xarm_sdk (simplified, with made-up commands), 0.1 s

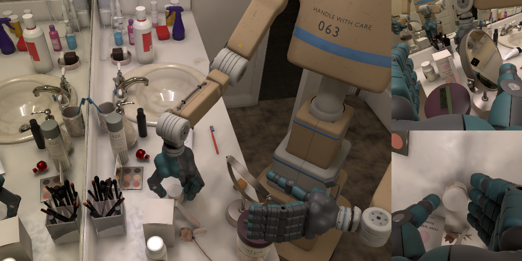R 615 -262 60, 0 0 -100, -82 57 0, 54, tips 0 -45 180, 43 34 183, 14 34 183, -14 34 183, -43 34 183. L 598 31 220, 23 -97 -9, -96 -21 -16, 156, tips 0 97 180, 43 -93 183, 14 -93 183, -14 -93 183, -43 -93 183. Camera 1192 208 1039, -59 -41 -70, -57 82 1
right.set_servo_cartesian([614.7, -262.4, 60.4, -180.0, 0.0, -124.7])
right.set_gripper_position(292)
right.move_thumb(0.0, -45.4, 180.0)
right.move_index(42.7, 34.1, 183.4)
right.move_middle(14.2, 34.1, 183.4)
right.move_ring(-14.2, 34.1, 183.4)
right.move_little(-42.7, 34.1, 183.4)
left.set_servo_cartesian([598.3, 30.9, 219.7, -120.7, -79.3, -136.7])
left.set_gripper_position(850)
left.move_thumb(0.0, 96.6, 180.2)
left.move_index(42.7, -93.4, 183.4)
left.move_middle(14.2, -93.4, 183.4)
left.move_ring(-14.2, -93.4, 183.4)
left.move_little(-42.7, -93.4, 183.4)

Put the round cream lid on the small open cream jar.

right.set_servo_cartesian([615.2, -262.5, 60.7, -180.0, 0.0, -124.7])
right.set_gripper_position(341)
right.move_thumb(0.0, -47.4, 180.0)
right.move_index(42.7, 40.5, 183.3)
right.move_middle(14.2, 40.5, 183.3)
right.move_ring(-14.2, 41.1, 183.3)
right.move_little(-42.7, 40.5, 183.3)
left.set_servo_cartesian([598.2, 31.2, 219.7, -120.3, -79.3, -137.0])
